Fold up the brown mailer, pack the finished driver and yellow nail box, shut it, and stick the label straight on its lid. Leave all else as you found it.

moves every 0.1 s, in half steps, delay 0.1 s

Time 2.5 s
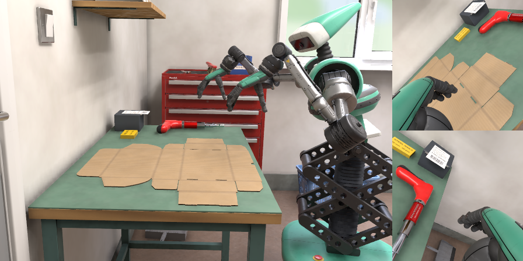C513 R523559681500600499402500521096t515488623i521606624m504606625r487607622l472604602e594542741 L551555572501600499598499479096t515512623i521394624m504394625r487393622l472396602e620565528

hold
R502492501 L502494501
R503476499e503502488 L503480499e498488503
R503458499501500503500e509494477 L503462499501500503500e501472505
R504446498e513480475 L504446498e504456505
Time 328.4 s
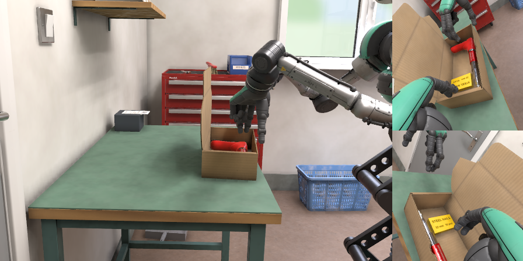C513 R553558547493598479416483448075t515502624i523592625m506592625r490540566l478539559e634551621 L542556480502600502529501404096t515512623i523394624m506394625r490460566l479462562e616538427

R499496532481524500500t500486499i500512499m500514500 L497496501520468494500
R499496532483524501500i500508499m500509500 L497496501522468495500
R497496531483524501500 L497498501522468495500l500499499
R499494529484524500500 L497498501520468494500
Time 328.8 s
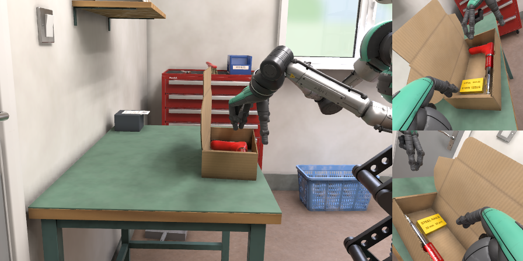C513 R552557554488594469409477466096t515488623i524604625m507606625r490540566l478539559e641553624 L541555481504598518550514415096t515512623i523394624m506394625r490460566l479462560e622541424

R499494529481522500500 L497498501520468494500
R499496529481522500500i500501500 L499498502520468494500
R497496531483524501500 L499498502520468494500
R499496529484524500500 L499498502520468494500
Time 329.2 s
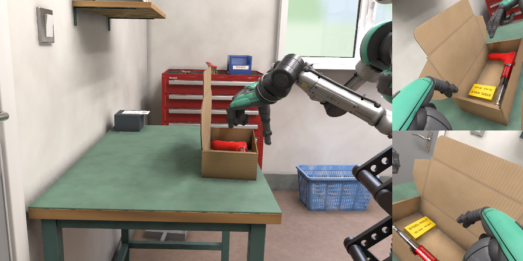C513 R552556559482589459405474485096t515488623i524606624m507606625r490540566l478539559e648556626 L541555482502595532569522431096t515512623i523394624m506394625r490460566l479461560e628544423

R499494529483522501500 L499498502522468495500
R499496529483522501500 L499498502522468495500
R499496529483524501500 L499498502520468494500
R500494528482524499500 L499498502520470494500
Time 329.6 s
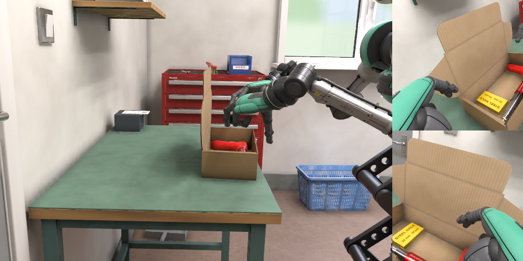C513 R551555565474584452404472504096t515488623i524605625m507606625r490540566l478539559e654559625 L540554483497589546584527453096t515512623i523394624m506394625r490460566l479461560e635548422

R499494529481522500500 L499498502520470494500
R499496529483522501500 L499498502520468494500
R499496529483524501500 L499498502520468494500
R500496528484524500500 L499498502519468495500
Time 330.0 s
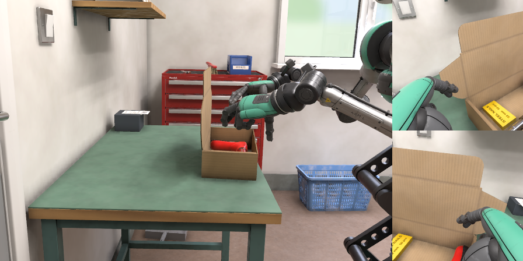C513 R550554572465577446406474524096t515488623i524605625m507606625r490540566l478539559e660562623 L539553484489581557593528477096t515512623i523394624m506394625r490460566l479461560e641552423

R500496528484524500500 L500500504520468494500
R500496528483524501500 L500498504520468494500
R499496529481522500500 L500500504520468494500
R497496528481522500500 L500498504520468494500
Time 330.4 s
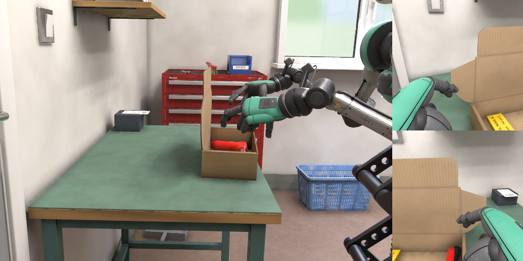C513 R550553577456570444412478542096t515488623i524605625m507606625r490540566l478539559e664565619 L539553485478573565597526503096t515512623i523394624m506394625r490460566l479461560e646557427

R497494528483524501500 L500500504520468494500
R500496528483524501500 L501498505520468494500
R500496528483524501500 L501500505520468494500
R500496528484524500500 L500498504519468495500
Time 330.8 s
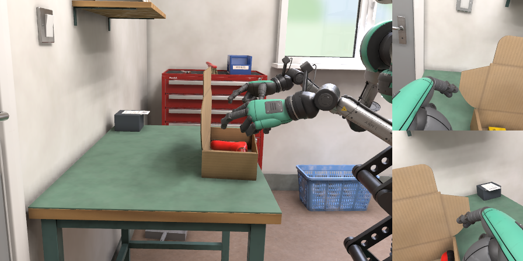C513 R549552584446562443421484559096t515488623i524605625m507606625r490540566l478539559e667568612 L538552486466564569594519529096t515512623i523394624m506394625r490460566l479461560e651564436

R498494527484522500500 L500500504519468495500
R498496527481522500500 L500498507520468494500
R498496527481524500500 L500498507520468494500
R498496527483524501500 L499498506520470494500
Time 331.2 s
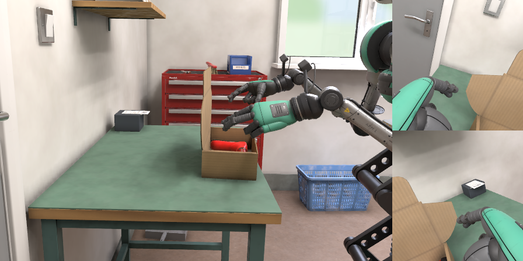C513 R548551589437555445431493572096t515488623i524605625m507606625r490540566l478539559e668571605 L538551487452556568585509552096t515512623i523394624m506394625r490460566l479461560e653570449

R496494526483522501500 L499500506520470494500e506518564
R477496519486518501500 L477498514516474496500e482508538
R437496504 L440498527508486498500e441496520
R403500490498504499500e411486500 L408500536e411488519
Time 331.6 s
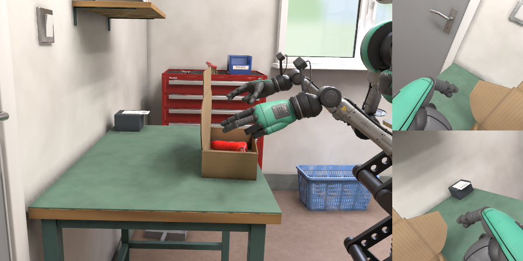C513 R543550593430550448441500581096t515488623i524605625m507606625r490540566l478539559e663572600 L532551489442550565575500566096t515512623i523394624m506394625r490460566l479461560e649572457

R387500486e404476516 L396500537e404480519
R410500490e422476516 L414500530e422480513
R454498495 L456498515e459486506
R489498498502500501500 Le489496503
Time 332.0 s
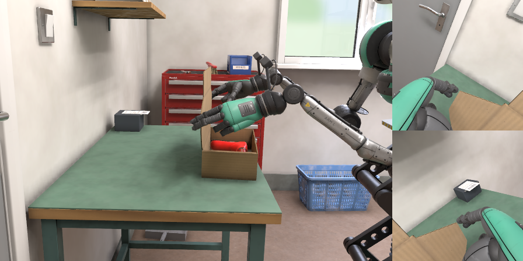C513 R524550591430550449441501581096t515488623i524605625m507606625r490540566l478539559e648568602 L515552495443550565575500566096t515512623i523394624m506394625r490460566l479461560e634569460

hold
hold
R500500500
hold
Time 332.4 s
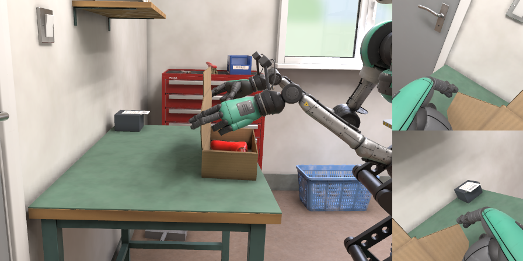C513 R525550591430550449441500581096t515488623i524605625m507606625r490540566l478539559e648568602 L516551495443550565575500566096t515512623i523394624m506394625r490460566l479461560e634569460

R500500500 L497502501
hold
hold
hold
R509504482 L514498515500498500500
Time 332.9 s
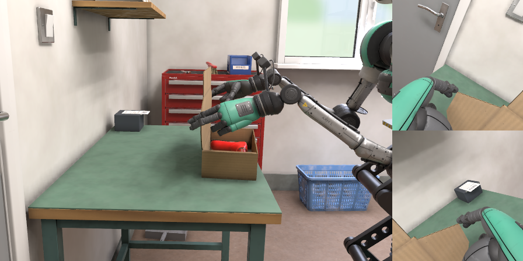C513 R525550591430550449441500581096t515488623i524605625m507606625r490540566l478539559e648568602 L515552495443550565575500566096t515512623i523394624m506394625r490460566l479461560e634569461

R521508466 L529498529e514506499
R534506462 L542498530e522504483
R542502462500498500500e532508501 L548498525e528506482
R543502456i501495502e532506505 L551500531i502506502
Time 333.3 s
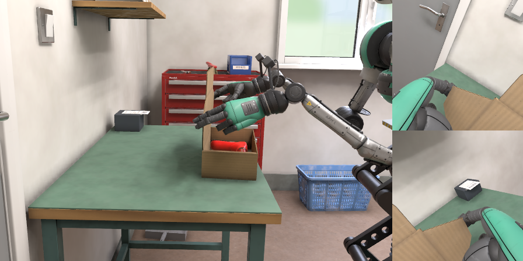C513 R530551586429550450442500582096t515488623i522612622m507606625r490540566l478539559e653570600 L521551499441550564574500568096t515512623i522388622m506394625r490460566l479461560e638570459

R539502451i502491504e526506507 L549500539i503509504
R533504450i502491504e521506496 L542500542i502509504
R527504448i501493503e515506490 L537502543i501507503e515504502
R518502448e505502491 L529502548i501506502e501500494
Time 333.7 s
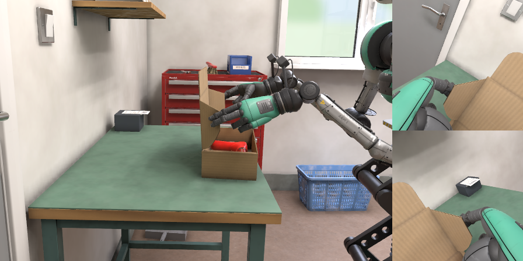C513 R538551577430550449441500581096t515488623i524605625m507606625r490540566l478539559e658572599 L531551506441550564574500568096t515512623i524394624m506394625r490460566l479461560e644572461

R510500452e498502492 L520502545e496498500
R508500484 L510500515
R506498525i500497501 L501498475i500503501
R503500565 L488498434
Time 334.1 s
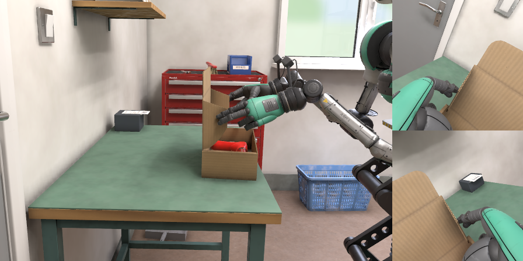C513 R540551572430550449441500581096t515488623i524604625m507606625r490540566l478539559e658572599 L534551511442550564574500567096t515512623i525396625m506394625r490460566l479461560e644572459

R500498582 L481498419
R499498560i500501500 L487500441i500499500
R499498525i500503499 Li499497499
L499498497i499497499
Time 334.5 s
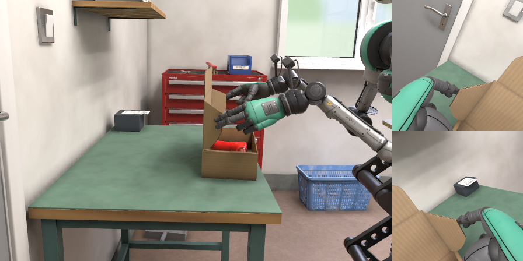C513 R540551584430550449441500580096t515488623i524603625m507606625r490540566l478539559e660570606 L532551499442550565574500567096t515512623i524397625m506394625r490460566l479461560e645570452

Ri500502499
hold
L500500500
hold
